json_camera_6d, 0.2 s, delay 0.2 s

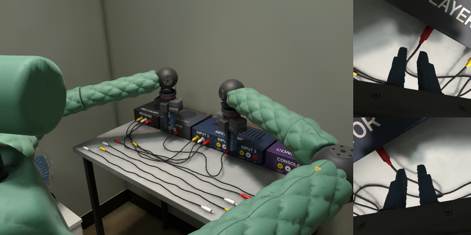R 197 103 1185, 5 91 40, 54 31 -78, 17. L -29 32 1380, 5 91 41, 89 15 -43, 17. Base. Camera 1431, -5 -92 -40
{"right": {"position": [0.197, 0.103, 1.185], "rotation": [0.840, -0.254, 0.479, 0.540, 0.314, -0.781], "gripper": 0.017}, "left": {"position": [-0.029, 0.032, 1.380], "rotation": [0.453, -0.381, 0.806, 0.890, 0.146, -0.432], "gripper": 0.017}, "base": [0.000, 0.000, 0.000]}

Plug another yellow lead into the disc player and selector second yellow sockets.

{"right": {"position": [0.217, 0.118, 1.126], "rotation": [0.967, -0.140, 0.214, 0.252, 0.373, -0.893], "gripper": 0.017}, "left": {"position": [-0.068, 0.028, 1.369], "rotation": [0.169, -0.406, 0.898, 0.985, 0.029, -0.172], "gripper": 0.017}, "base": [0.000, 0.000, 0.000]}
